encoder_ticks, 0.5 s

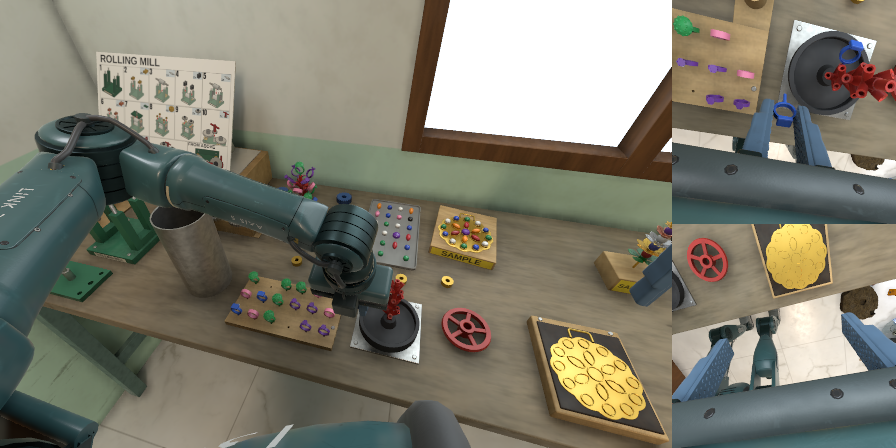R joints -26 123 34 117 -62 80 -138, 377 -299 286, 0 0 -100, 0 -100 0, 110. L joints 89 31 -103 120 -111 78 -86, 391 71 111, 23 -3 -97, 0 -100 3, 22. Torso joints 458. Base. Head 16 41. Camera 110 23 544, 72 20 -66, 27 -96 0
1752,3447,2436,3382,1341,2961,476,110,3062,2397,874,3419,780,2931,1067,22,458,0,0,2048,2228,2518

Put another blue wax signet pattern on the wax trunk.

1752,3446,2436,3382,1341,2961,476,110,3021,2241,828,3389,587,2965,1236,21,458,0,0,2048,2227,2518
